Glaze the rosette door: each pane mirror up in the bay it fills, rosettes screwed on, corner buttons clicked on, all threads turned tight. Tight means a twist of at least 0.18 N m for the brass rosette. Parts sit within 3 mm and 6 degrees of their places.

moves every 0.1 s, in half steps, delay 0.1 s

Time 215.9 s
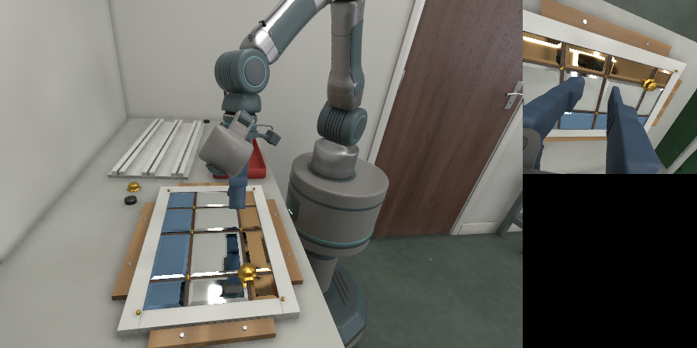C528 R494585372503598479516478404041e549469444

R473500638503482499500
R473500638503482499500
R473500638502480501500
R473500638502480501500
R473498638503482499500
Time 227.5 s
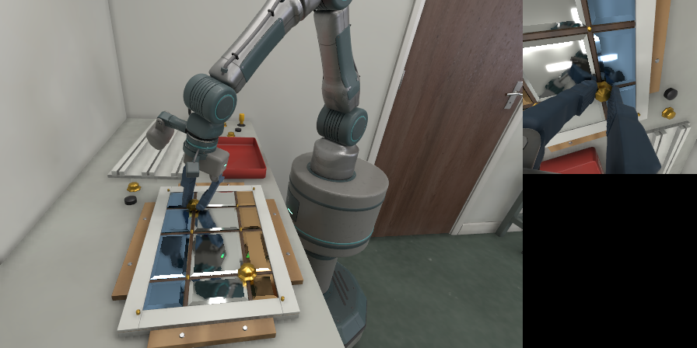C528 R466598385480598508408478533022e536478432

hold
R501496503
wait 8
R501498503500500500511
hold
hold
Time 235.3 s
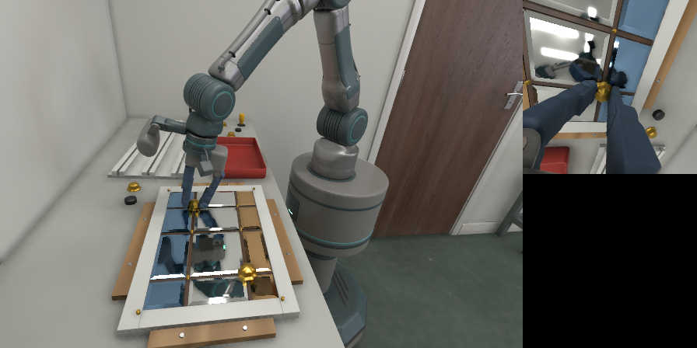C528 R466598384480598502402480510022e535477433

R503498506500544500500
R503496504
hold
hold
hold
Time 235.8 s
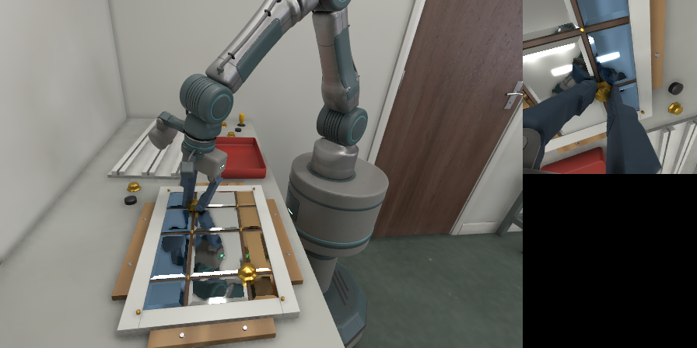C528 R466598385482598507409480536022e535478432

hold
R502498501
hold
hold
R498496499500476500500
R495496497500450500500
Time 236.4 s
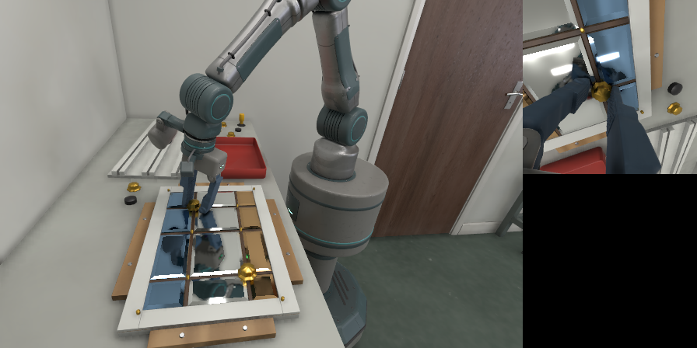C528 R466598385481598507408480535033e535478432

R495496493500418500500
R500496488500398500500
R505496487499388502500
R507496488499388502500
R510496490499388502500
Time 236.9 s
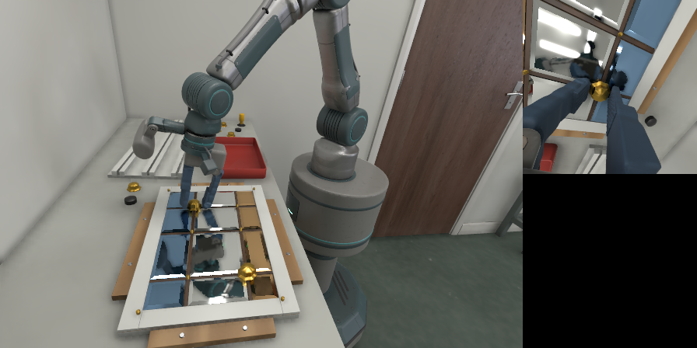C528 R466598381482598492411480460033e536476436

R512498491500388500500
R514498492500388500500
R516498495500386500500
R519498499498382499500
R520496502498380499500
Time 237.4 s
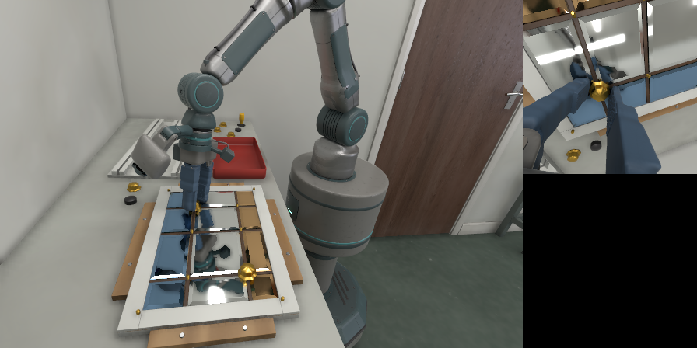C528 R469598379496598481483481403033e532477437

R518498505500378500500
R518498510500378500500
R516498513501378498500
R513498514501378498500
R509498516500378500500
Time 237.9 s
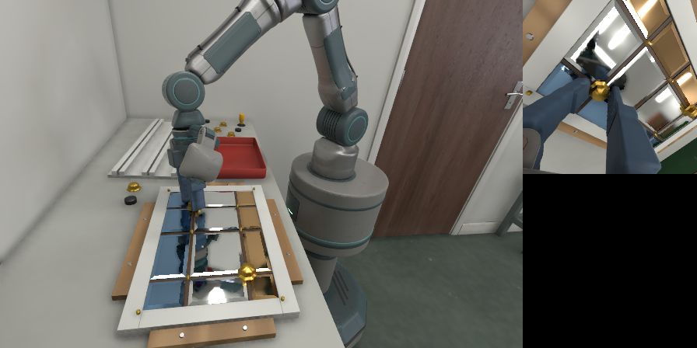C528 R473598381515598487575480437033e527481434

R508498518500378500500
R505496521502378501500
R500496521502378501500
R495498518502378501500
R493498517500378500500
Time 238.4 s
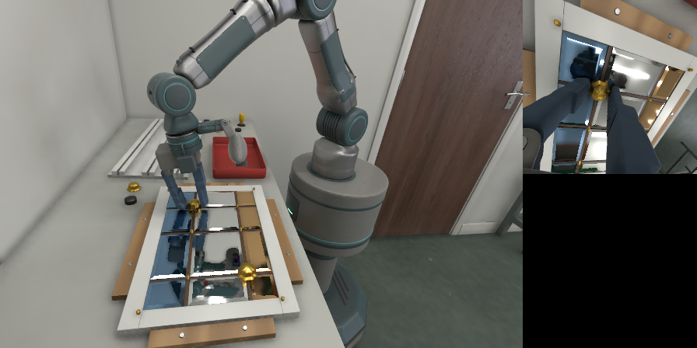C528 R473598385518598507592481535033e526484430

R490498515500378500500
R486496513502378501500
R486498508502380501500
R485498506502380501500
R487498500500390500500
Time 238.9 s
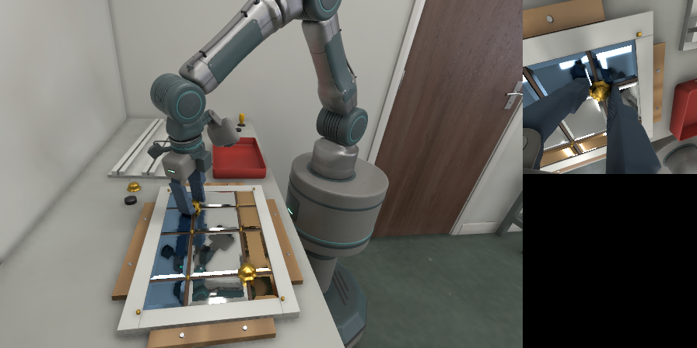C528 R470598387503598520515480597033e529483428

R489498496499410502500
R494500494499440502467
R499498497501472503500
R502498501
R502498501500500500500
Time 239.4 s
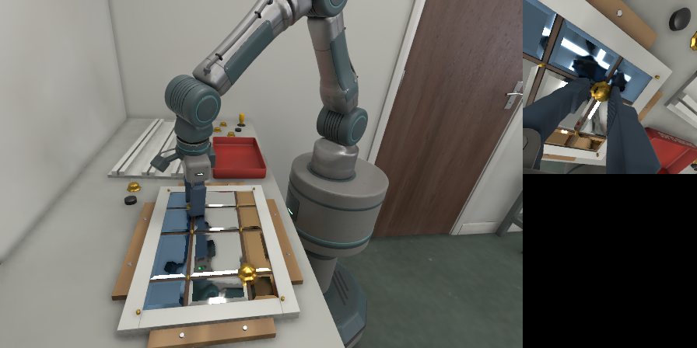C528 R468598387492598519460480589023e531481428

hold
hold
R503498504500512500500
R505498503500534500500
R510498503500562500500
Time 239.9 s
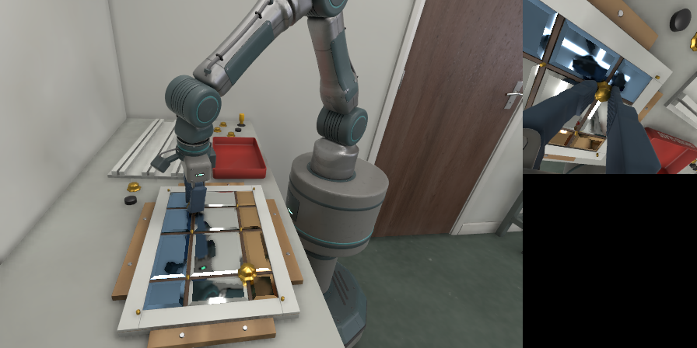C528 R468598386493598519465480591022e531482428

R512498502500592500500
R515498501498612499500
R514498499498622499500
R514498496500622500500
R513498493500622500500
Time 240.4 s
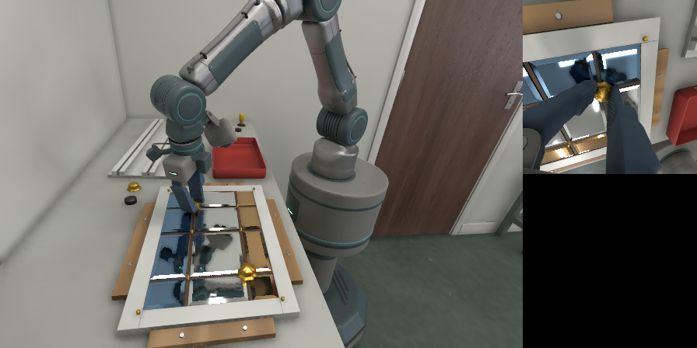C528 R471598386508598518537480591022e527484427

R511498492500622500500
R507498490500622500500
R506498489500620500500
R504498489498622499500
R501498489498622499500
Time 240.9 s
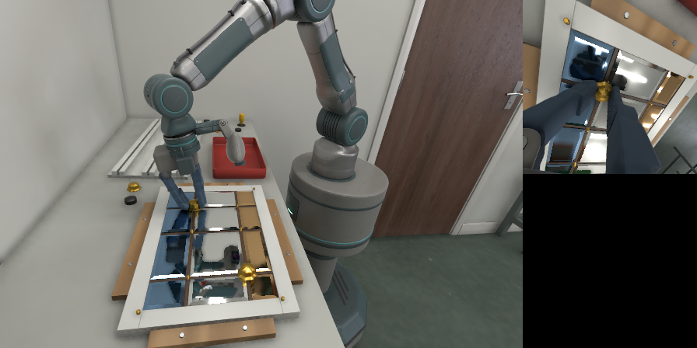C528 R473598384520598503597480512022e524484430

R497498489500622500500
R496498491500620500500
R493498492500622500500
R491498495498622499500
R490498497498622499500
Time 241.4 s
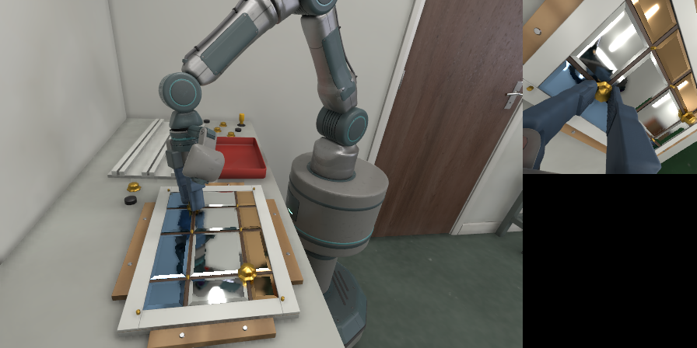C528 R471598381512598484558481421022e528480435

R489498499500620500500
R490498501500618500500
R491498504499616502500
R492498507499610502500
R493498508497606501500
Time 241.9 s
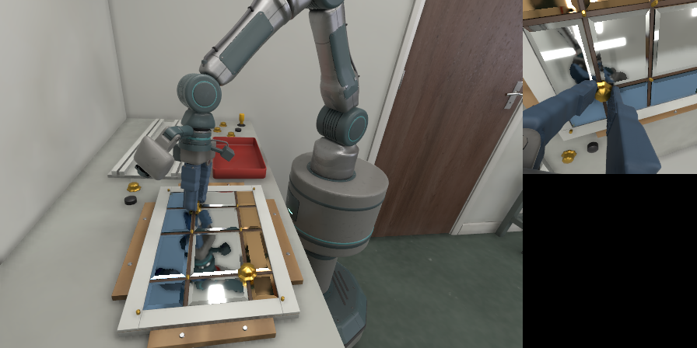C528 R468598381490598483453481414022e534476437

R494498511498606499500
R496498511498606499500
R498498512500608500500
R500498513500612500500
R502498513500602500500
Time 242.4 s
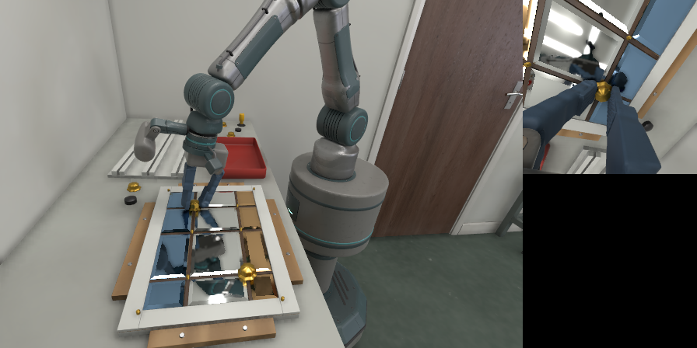C528 R466598383481598497403481486022e536477434

R503498511500582500511
R503498506500552500500
hold
hold
R502498501
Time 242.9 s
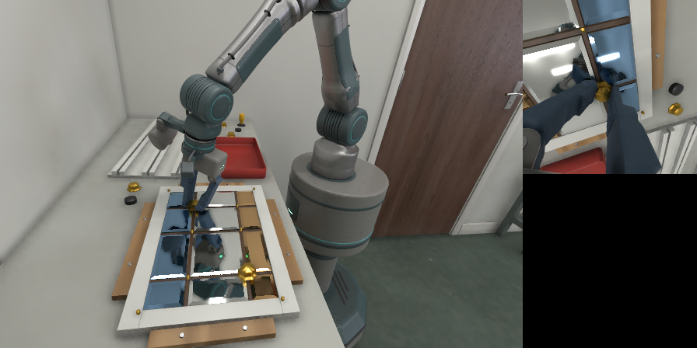C528 R466598385482598507409480536032e535478432

R502498501502500501500
hold
hold
R502498501500494500500
R498496499500474500500
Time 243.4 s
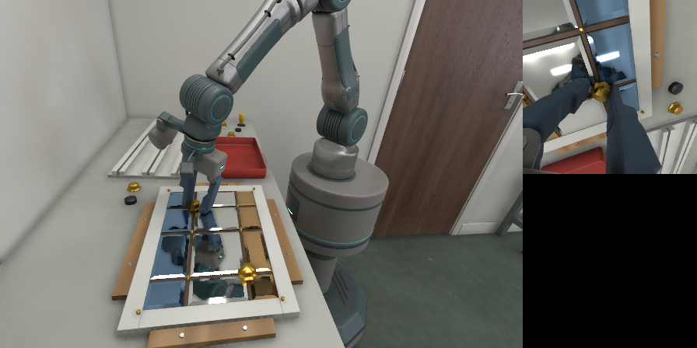C528 R466598385481598508409480536033e535478432

R496494495500448500500
R496494491500418500500
R500496488498398499500
R504498489500388500500
R507496488499390502500
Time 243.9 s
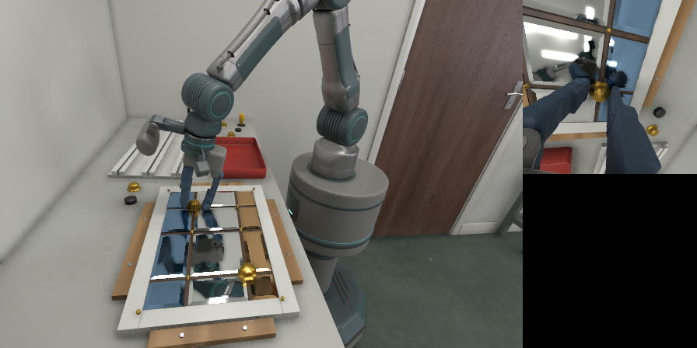C528 R465598382481598496404481478033e535477435

R508496489499390502500
R511498492498392499500
R513498493498390499500
R516498495500388500500
R518496496500382500500
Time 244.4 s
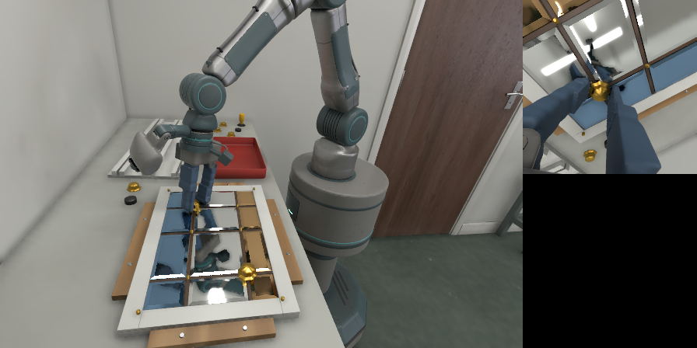C528 R468598380492598482462480410033e533477437

R520496502500378500500
R518498505498376499500
R518498510500376500500
R517498511500376500500
R515498515500376500500
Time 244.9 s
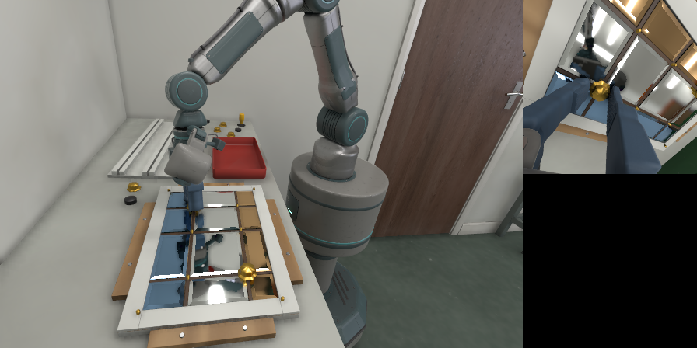C528 R472598380512598485560481422033e528480435

R511498517500378500500
R507498520501376498500
R503498520503376499500
R498498520502376501500
R497498519500378500500
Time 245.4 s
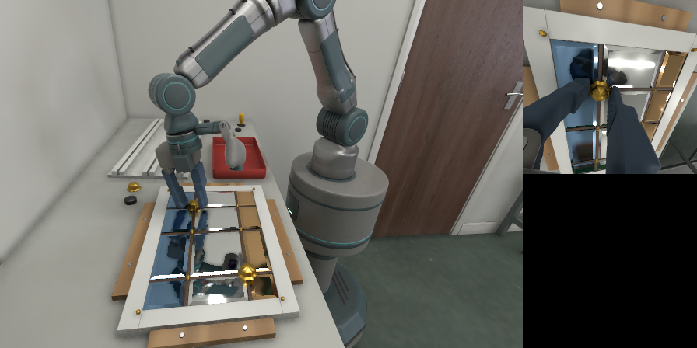C528 R473598384520598503597480516033e525484430

R493496517500378500500
R489498512502384501500
R490500506502404501500
R492500502502434501467
R496500503500466500500
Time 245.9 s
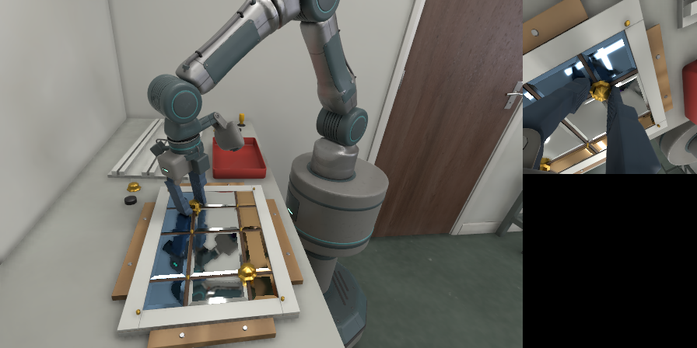C528 R471598387509598518543480588033e527484427

R499498502
hold
hold
hold
R503496504499508502500
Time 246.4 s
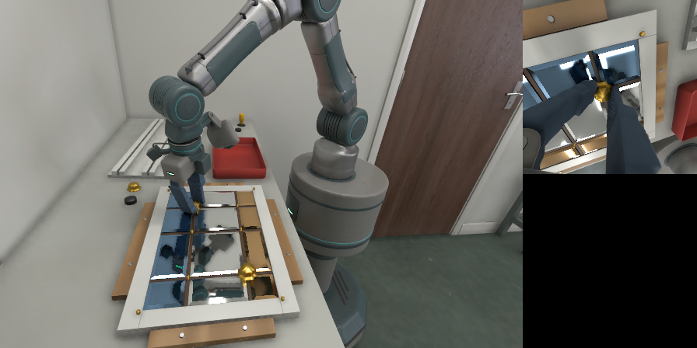C528 R471599386508598519535480591022e527484427

R504496500499528502500
R507496499500556500500
R509498496500590500500
R510498494500612500500
R509498491500622500500
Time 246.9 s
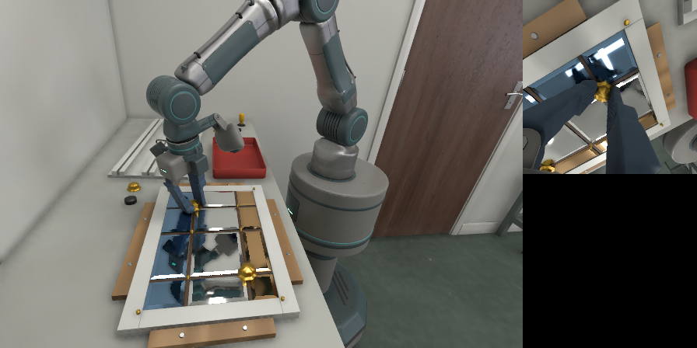C528 R472599386514598514572480567022e525484428

R506498489498624499500
R504498489498624499500
R501498489498624499500
R500498488498624499500
R497498489498624499500
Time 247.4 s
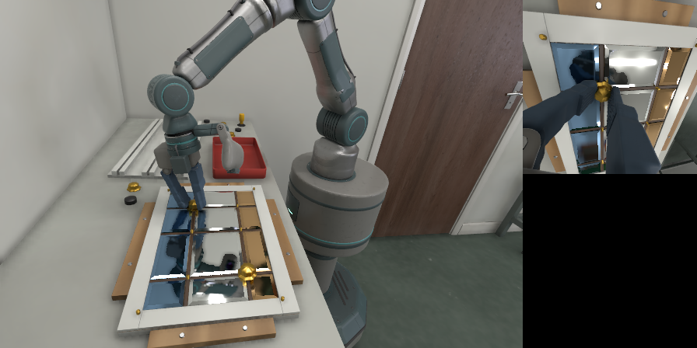C528 R472599382518598494593481469022e526482433

R493498492498624499500
R492498493498624499500
R491498495498624499500
R489498499498624499500
R490498501498622499500
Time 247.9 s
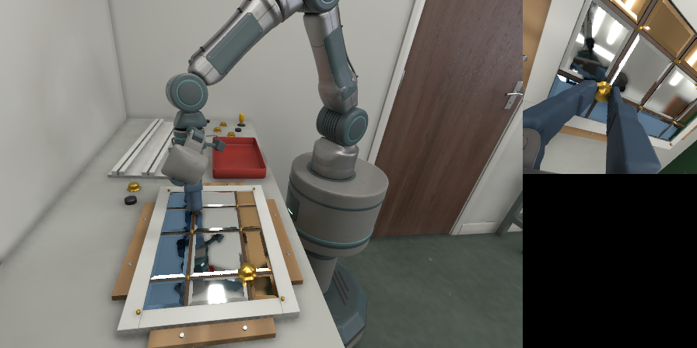C528 R470599380503598481518481403022e531478437

R491498504498618499500
R492498507497614501500
R493498508497610501500
R495498509497608501500
R497498510497608501500
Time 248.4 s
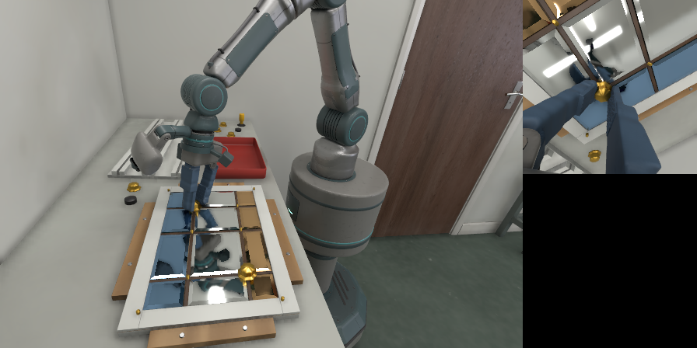C528 R467599381486598487429481433022e535476436

R499498511499608502500
R500498512499610502500
R500498512499604502500
R501498510499588502500
R503498506499562502511
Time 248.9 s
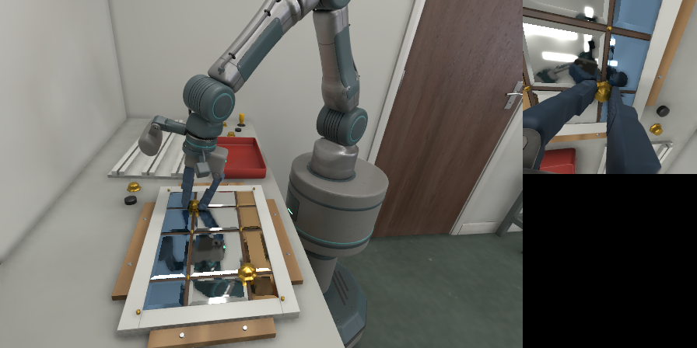C528 R466599384481598504403480516022e535478432

R503496504499532502500
hold
hold
hold
hold
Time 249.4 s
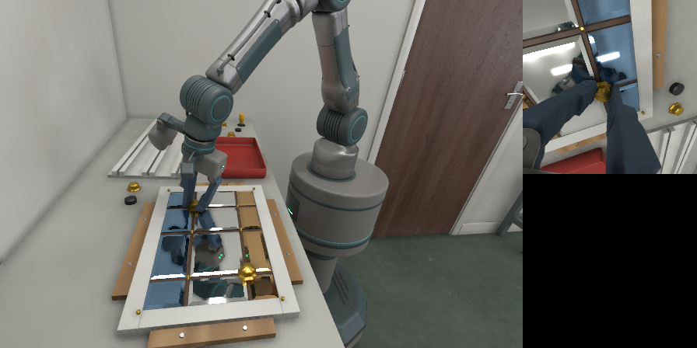C528 R466599385482598507409480535022e535478432

hold
R502498501500500500500
hold
hold
R498496499500476500500
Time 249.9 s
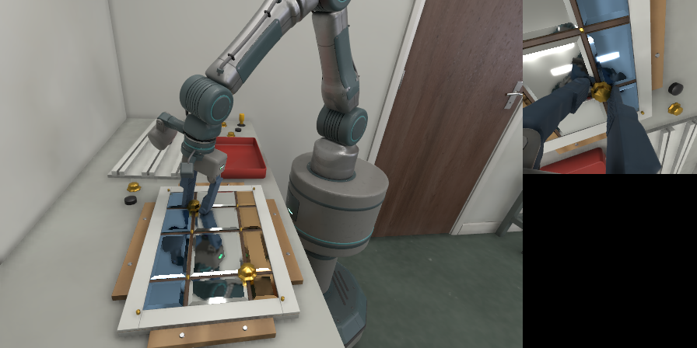C528 R466599385481598507409480535033e535478432

R496496495500448500500
R496496491500418500500
R500496488500398500500
R504496489499388502500
R507496488499388502500
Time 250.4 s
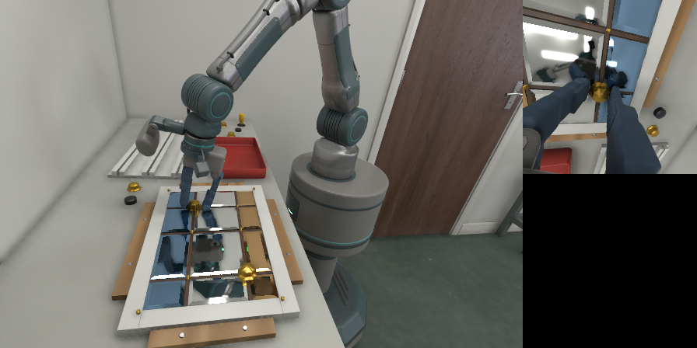C528 R465598382481598496405481478033e535477435

R510496490500392500500
R512498491500392500500
R513498493498390499500
R516498495498386499500
R517498498500384500500
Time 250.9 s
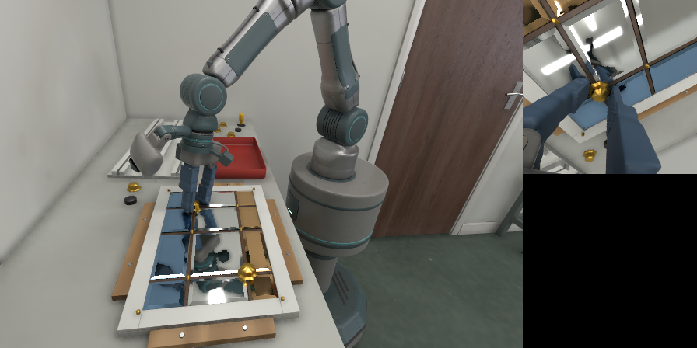C528 R468598380492598482462480409033e533477437

R520498502500380500500
R519498506500376500500
R518496510500376500500
R517496511500376500500
R513498514501376498500
